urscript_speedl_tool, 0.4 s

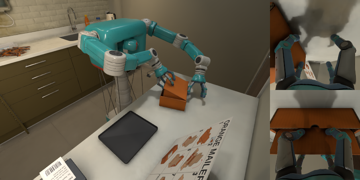R 201 472 728, 56 79 -23, 78 -43 46, 75, tips 0 -44 123, 45 0 123, 0 45 123, -45 0 124. L 373 535 687, -20 83 -52, 87 40 29, 106, tips 0 60 123, 59 0 123, 0 -59 123, -59 0 123. Base. Camera 1377, -2 58 81, 100 3 0

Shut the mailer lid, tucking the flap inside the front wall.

speedl(in_tool([0.023, -0.022, -0.027, 0.48, 0.51, -0.01]), a=5) # right
rq_move(111) # right
set_thumb([0.000, 0.000, 0.000]) # right
set_index([0.000, 0.000, 0.001]) # right
set_middle([0.000, -0.003, -0.002]) # right
set_ring([0.003, 0.000, -0.001]) # right
speedl(in_tool([0.000, 0.000, 0.000, 0.00, 0.00, 0.00]), a=5) # left
rq_move(40) # left
set_thumb([0.000, 0.000, 0.000]) # left
set_index([0.003, 0.000, 0.000]) # left
set_middle([0.000, 0.000, 0.000]) # left
set_ring([0.000, 0.000, 0.000]) # left
set_base([0.000, 0.000, 0.000])
